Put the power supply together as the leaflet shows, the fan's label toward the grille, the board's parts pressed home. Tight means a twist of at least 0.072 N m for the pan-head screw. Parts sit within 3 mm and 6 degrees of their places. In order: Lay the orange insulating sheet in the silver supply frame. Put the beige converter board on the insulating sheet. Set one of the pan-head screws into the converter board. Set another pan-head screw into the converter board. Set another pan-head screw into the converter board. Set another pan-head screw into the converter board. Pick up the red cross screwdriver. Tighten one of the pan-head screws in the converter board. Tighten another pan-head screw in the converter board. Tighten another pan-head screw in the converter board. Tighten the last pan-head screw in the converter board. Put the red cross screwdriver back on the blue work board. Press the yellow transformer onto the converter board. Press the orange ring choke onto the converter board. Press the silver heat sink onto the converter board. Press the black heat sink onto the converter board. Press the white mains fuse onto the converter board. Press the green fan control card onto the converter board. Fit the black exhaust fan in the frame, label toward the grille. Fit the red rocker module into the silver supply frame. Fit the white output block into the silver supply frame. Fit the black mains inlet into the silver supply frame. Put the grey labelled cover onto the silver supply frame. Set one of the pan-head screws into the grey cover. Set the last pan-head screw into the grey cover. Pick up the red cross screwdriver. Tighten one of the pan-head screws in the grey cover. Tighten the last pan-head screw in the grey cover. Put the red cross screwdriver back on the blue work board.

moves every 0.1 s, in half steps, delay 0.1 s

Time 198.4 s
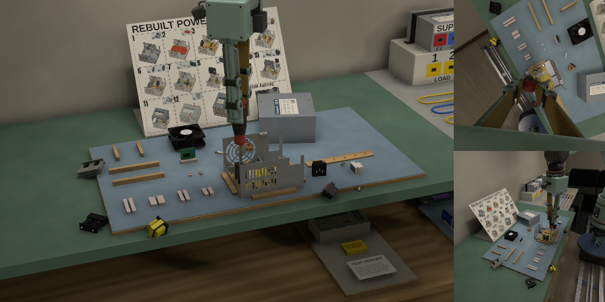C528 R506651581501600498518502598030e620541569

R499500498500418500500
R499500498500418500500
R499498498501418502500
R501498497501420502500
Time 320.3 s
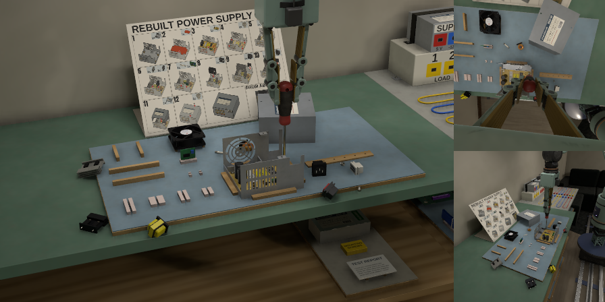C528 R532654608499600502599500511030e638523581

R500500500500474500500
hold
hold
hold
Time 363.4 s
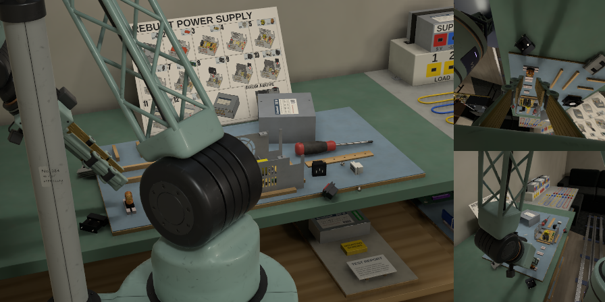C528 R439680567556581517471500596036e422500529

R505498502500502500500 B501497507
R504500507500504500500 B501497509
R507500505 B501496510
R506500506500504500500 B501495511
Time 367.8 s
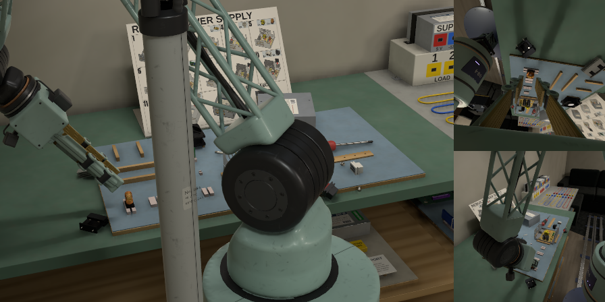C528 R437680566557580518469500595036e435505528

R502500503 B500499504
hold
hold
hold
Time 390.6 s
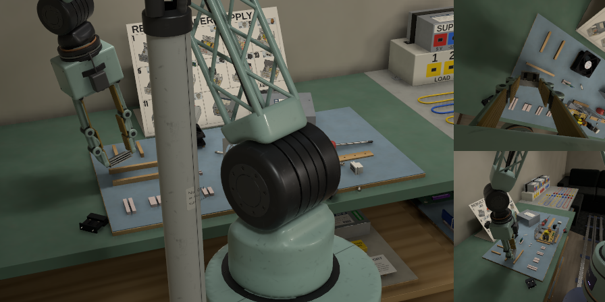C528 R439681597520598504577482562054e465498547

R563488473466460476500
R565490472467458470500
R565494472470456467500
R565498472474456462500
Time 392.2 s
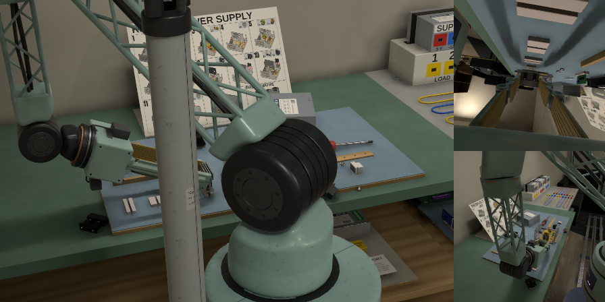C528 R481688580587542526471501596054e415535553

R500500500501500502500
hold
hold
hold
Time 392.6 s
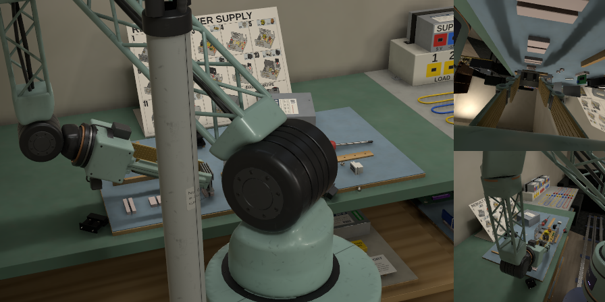C528 R481688580587542527471500596054e415534553

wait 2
R501506502
R501512502
R500514500
R500510500
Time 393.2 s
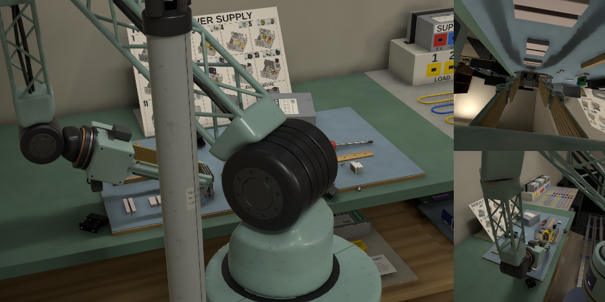C528 R481690580587542526471500596054e414536554

hold
hold
hold
R500502500
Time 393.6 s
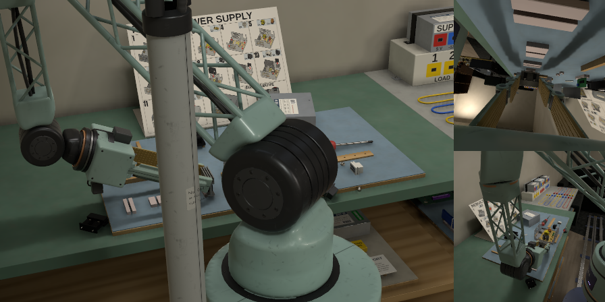C528 R481690580587542527471500596054e413537554

R500504500499500498510
R500504500499500498508
hold
hold
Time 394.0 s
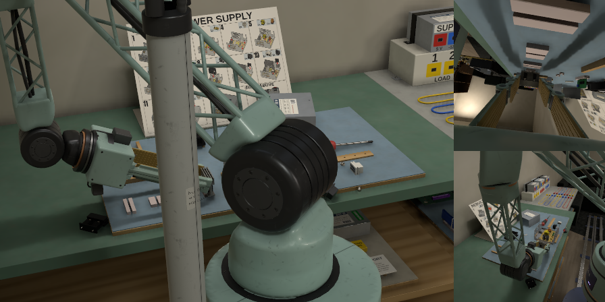C528 R481691580587541526471501596054e413538555

hold
hold
hold
hold
hold
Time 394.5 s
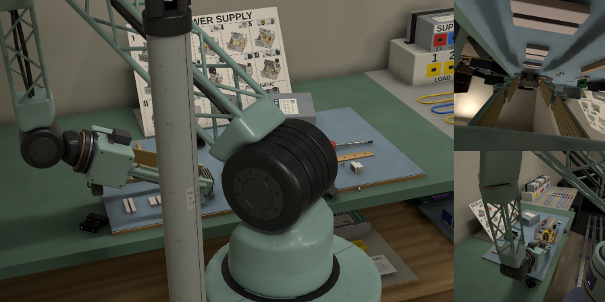C528 R481691580587542526471501596063e413538555

hold
R493496499
R485490497
R478470494
R477446492
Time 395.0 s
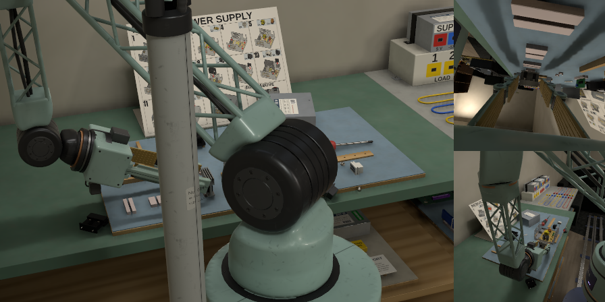C528 R479689580587542526471501596063e414535552

R485416495
R495402498
R502418499
R502444499
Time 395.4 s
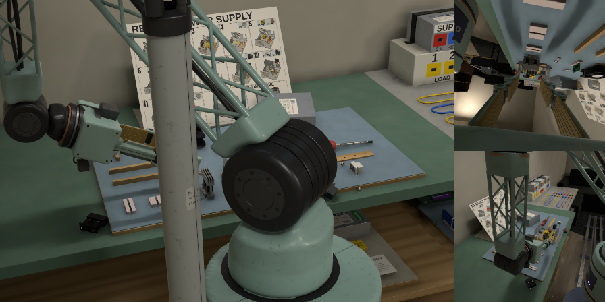C528 R476671579586543526470501596063e426518543

R501474502
hold
hold
R500500500
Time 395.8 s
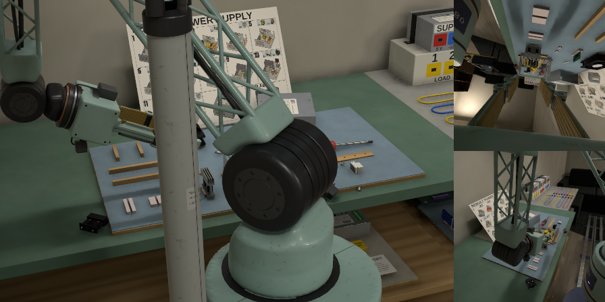C528 R476666579587543526471501596063e428516541

hold
B498496501
B496489502
B494480503
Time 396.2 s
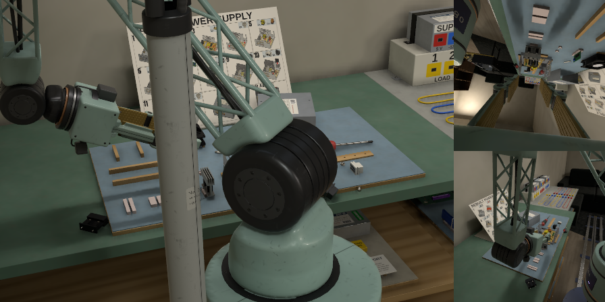C528 R477666579587542526471501596063e430516542

B491473504
B488466506
B485459508
B483453509
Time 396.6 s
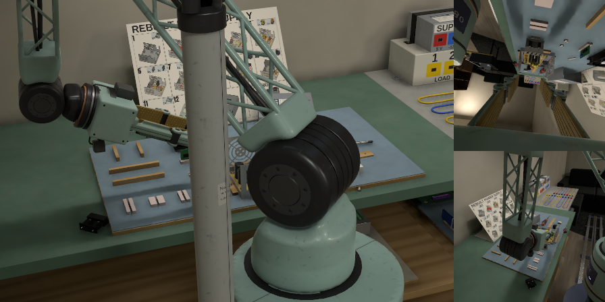C528 R489666582587542528469501595063e443517544

B482447510
B480443510
B477440511
B475438512
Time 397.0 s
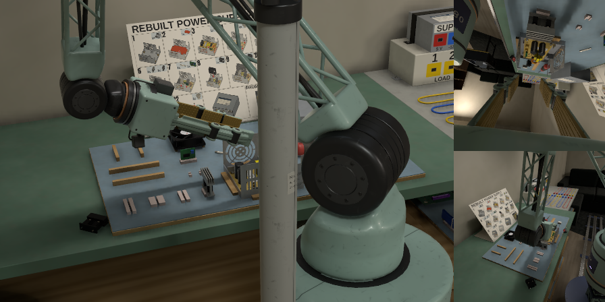C528 R510666588586542530466501594063e466516549

B475436512
B474435512
B473436512
B473438512
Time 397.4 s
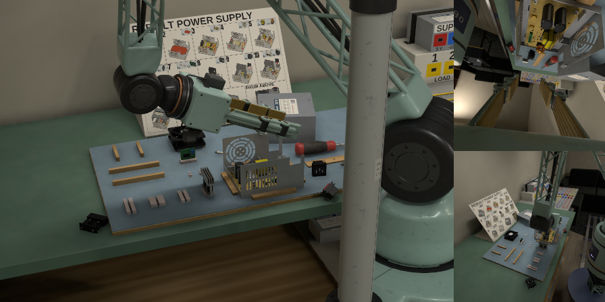C528 R536666594585542533463501593063e493516554

B473439511
B474442510
B476446510
B477451510
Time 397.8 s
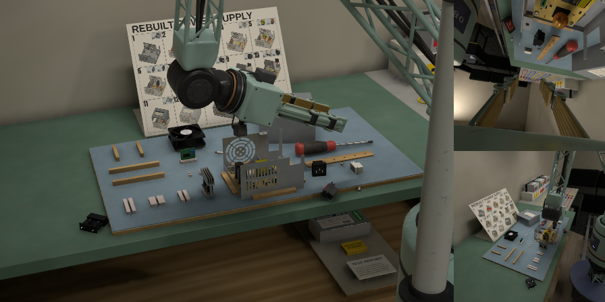C528 R560666601583542536460501591063e519516559

B479457508
B482463507
B485470506
B488476505
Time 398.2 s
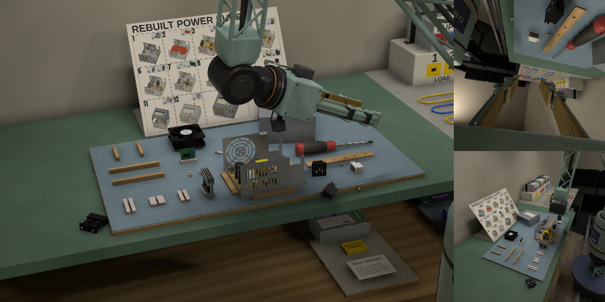C528 R577666605582542538457501590063e535516561

B492483503
B495491502
hold
hold
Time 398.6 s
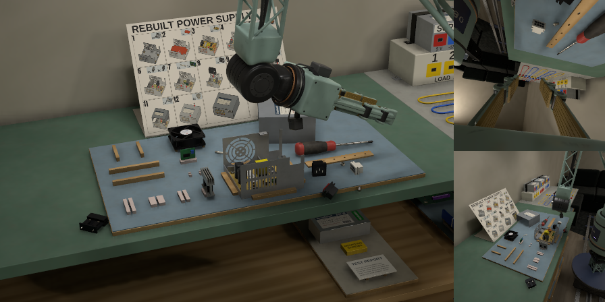C528 R583666606582542539457501590063e540516562

hold
hold
hold
R486502496499508503500
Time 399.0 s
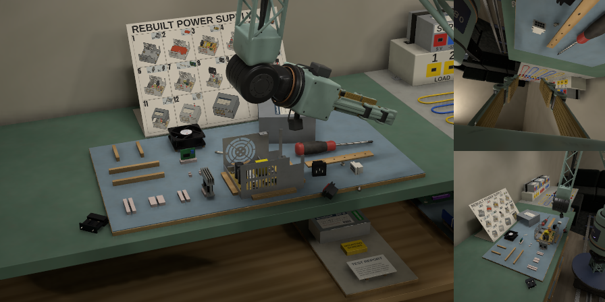C528 R582666606582542539457501590063e540516562

R473502492498520505506
R452502488496536509500
R436502484496548514500
R426500482497556515500
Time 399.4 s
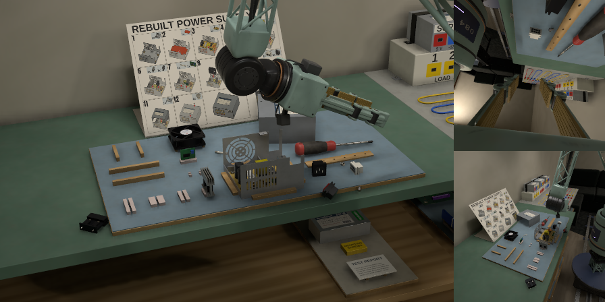C528 R575666604585547523474500597067e542517568

R426498480498560517500
R429496480499562519500
R432494481502562520500
R431494484504562519500
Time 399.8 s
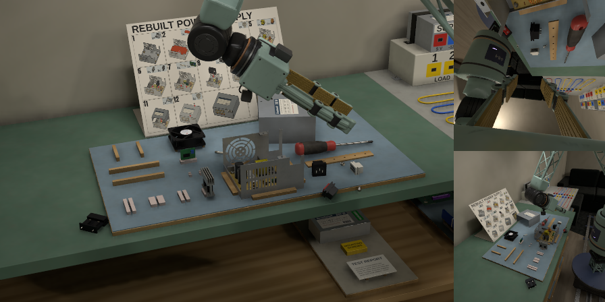C528 R559665599580558486518500598069e547518579

R433494483505564518500
R436494484507564517500
R436492484509562516500
R436492484511562515500
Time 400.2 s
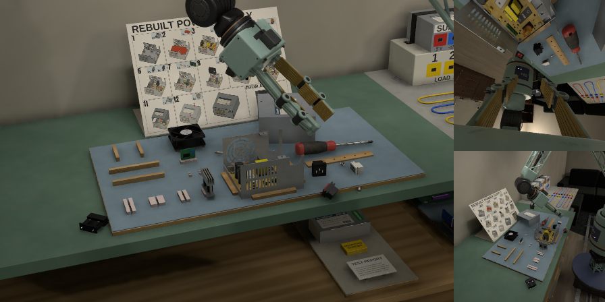C528 R544664596560568457559499581069e555515586

R437492485512564516500
R439494486513564515500
R439494486514564513500
R439496486517564509500
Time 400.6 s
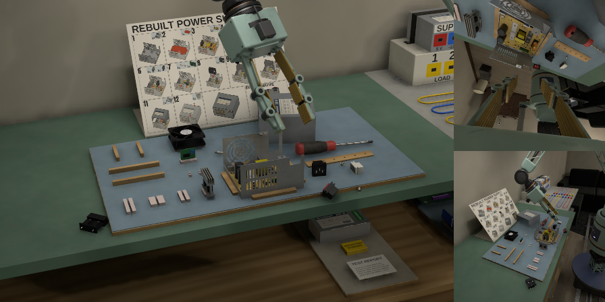C528 R531663592530577444588499547069e566509587

R442496487518562508500
R444498486517562506500
R445498488519564505500
R446502489518562504500
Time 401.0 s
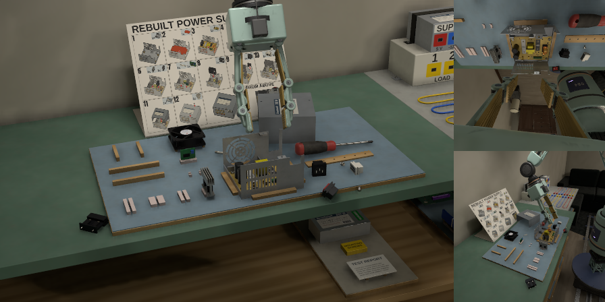C528 R518662589503585448600498502069e575501580

R447504488519562501500
R447508491520562498500
R450508489519562496500
R453514490517562493500
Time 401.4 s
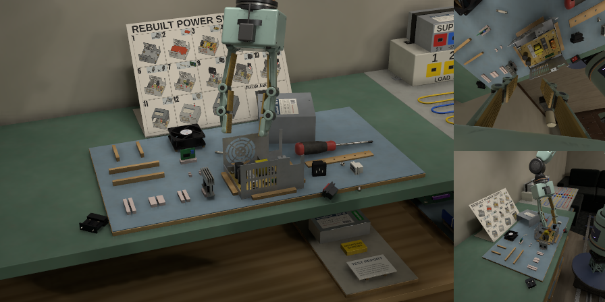C528 R507664587484592463591499458069e579495569

R455520489516560491500
R458524491514556492500
R464528493512550493500
R468532493511546491500
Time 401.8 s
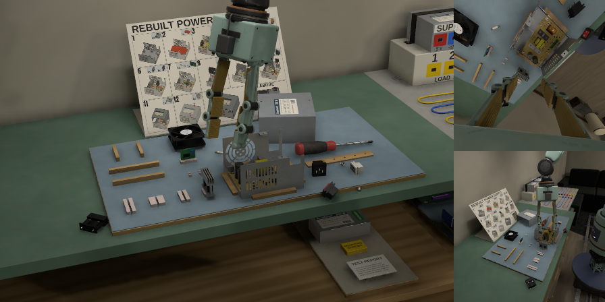C528 R497668585479596481564499423069e575494561

R473538492508544491500
R476542495507542492500
R482538496505534493500
R488530495503524494500
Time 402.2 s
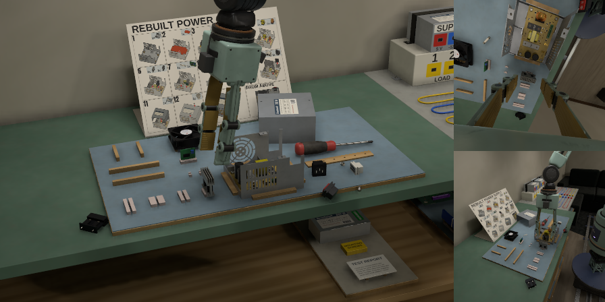C528 R492677583482598492536499407069e566498558

R495516498503512498500
hold
hold
R499500503500500500500
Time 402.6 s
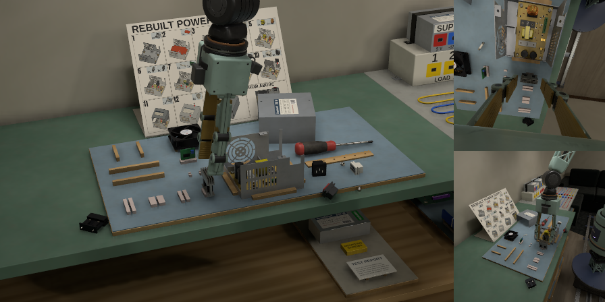C528 R490680583484599495529500404069e564499558

hold
R500500500
hold
hold
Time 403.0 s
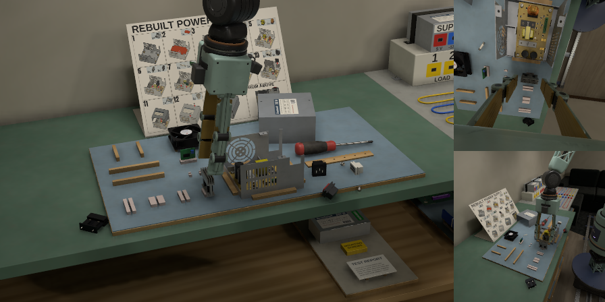C528 R490680583484599495529500404069e564499558

hold
hold
R499502498502500492500
R497506499505500484500
R496518498506502478500
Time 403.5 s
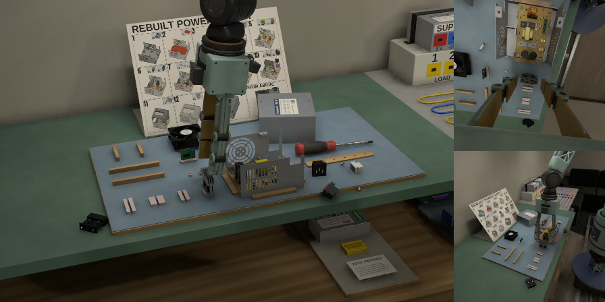C528 R490680583489599497529500404069e561500557

R497528499506502478500
R497536499505500485500
R498538501503500494500
R500524500
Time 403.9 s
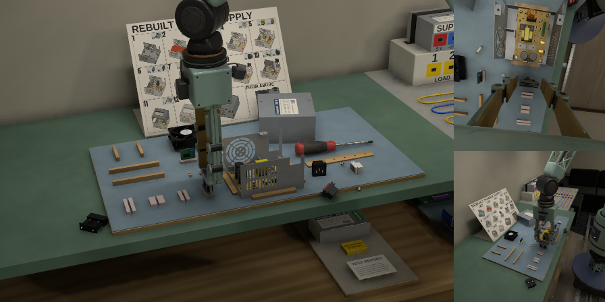C528 R490688583501600500528500404069e551506557

hold
hold
R500498500500500500478
R500500500
hold
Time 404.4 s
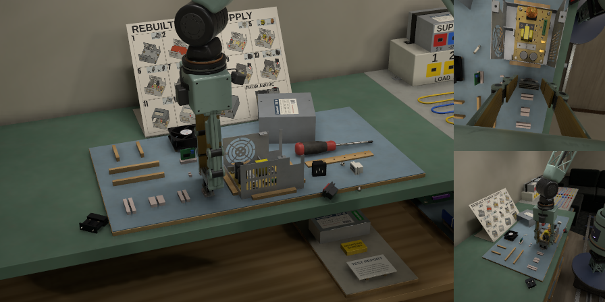C528 R490688583501600500528500404069e551507557

hold
hold
hold
hold
hold
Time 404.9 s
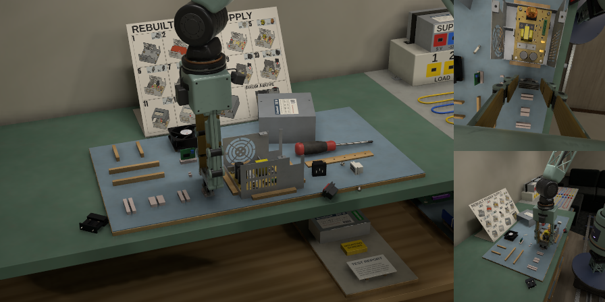C528 R490689583501600500528500404055e551507557

hold
hold
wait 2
R500496500
R500488500
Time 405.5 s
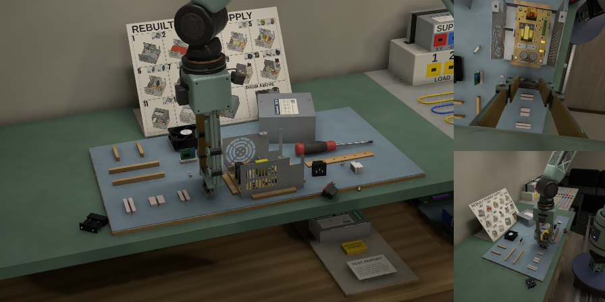C528 R490688583501600500528500404055e551507557

R503470501
R510452506
R536436519
R562432532
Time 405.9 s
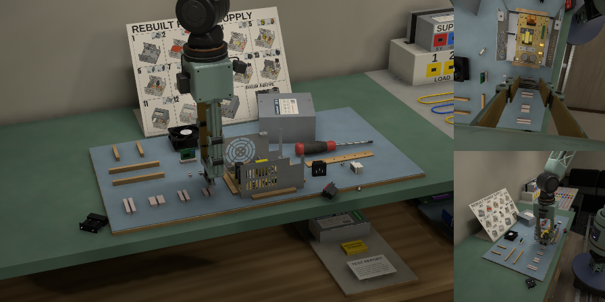C528 R493679585501600501528500404055e559501556

R582450543
R588478546499500498500
R576520540
R554548527
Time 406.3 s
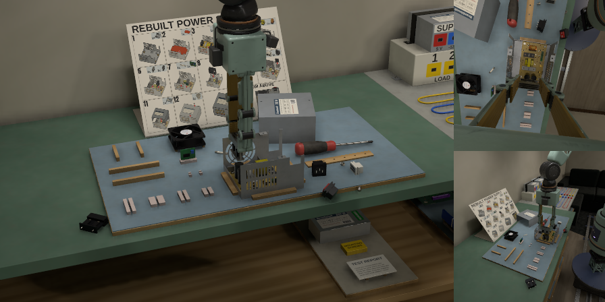C528 R511673594499600499528499404055e573495559

R527558515
R509548504
R500534500
R499520498
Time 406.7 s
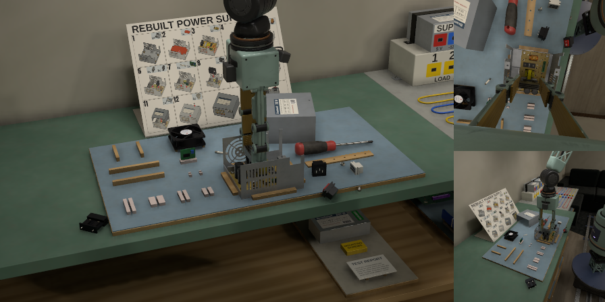C528 R514684596501600500528499404055e567499564

R501508497
hold
R500500500
hold
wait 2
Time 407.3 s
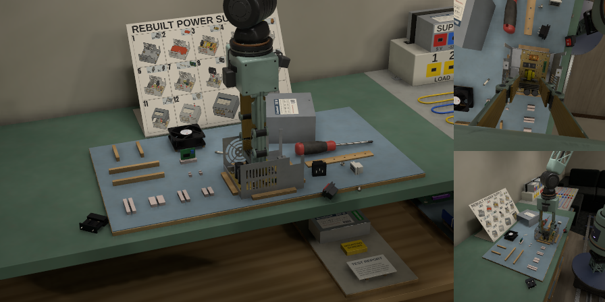C528 R514685595501600500528500404055e566499564

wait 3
R500506500
R500510500
R500510500
R500506500
hold
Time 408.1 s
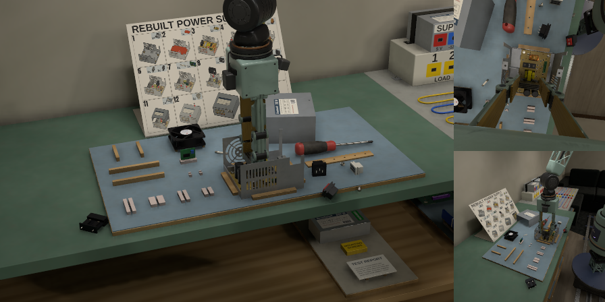C528 R514687595501600500528500404055e565500565

hold
R500500500
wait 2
R500506500
R500510500
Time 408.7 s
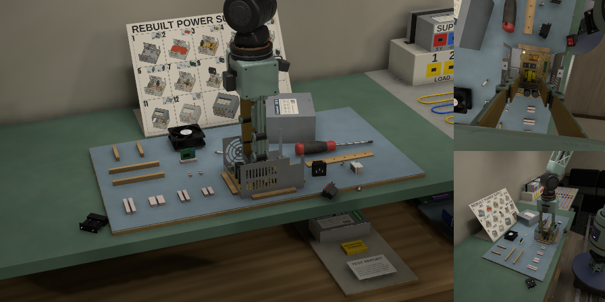C528 R514687596501600500528500404055e564501566

R500514500
R500520500
hold
R500520500
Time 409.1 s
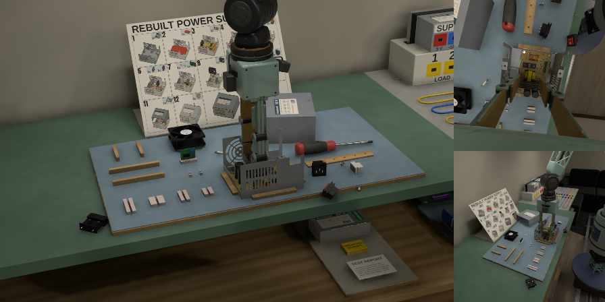C528 R514687596500600500528500404055e564501566

hold
hold
R500526500
R500530500
R500528500
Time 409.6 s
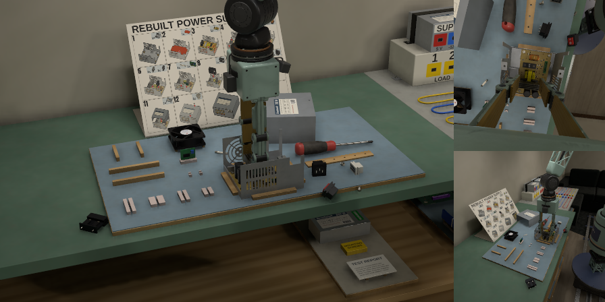C528 R514689595500600500528500404055e564501566

hold
hold
R500508500
R500500500499500498510
R500498500499500498508
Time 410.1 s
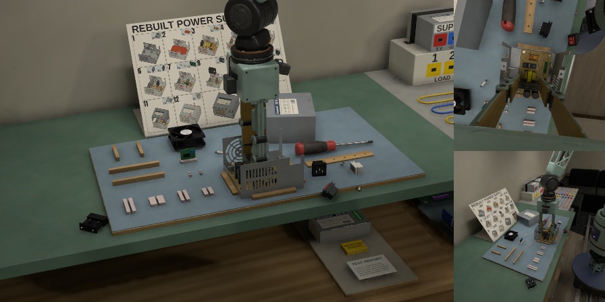C528 R514689595500600500528500404054e564501566

hold
hold
hold
hold
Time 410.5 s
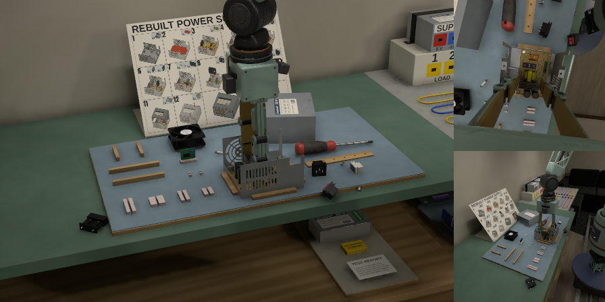C528 R514689596501600499528499404063e563502566

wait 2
R500492500
R500484500
R500470500
R495458498499498503500
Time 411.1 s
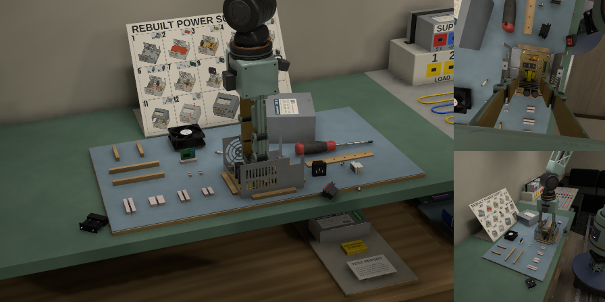C528 R514685596501600499528499404063e566500565

R466452485497488511500
R433458471493476520490
R409474462489470525500
R397490457487470526500
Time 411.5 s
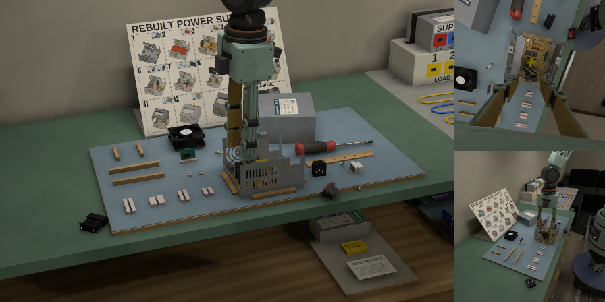C528 R501676590489599495542500409063e570496561

R388504453485470527500
R385510451484470528500
R382512450482470529500
R382516450479470528500
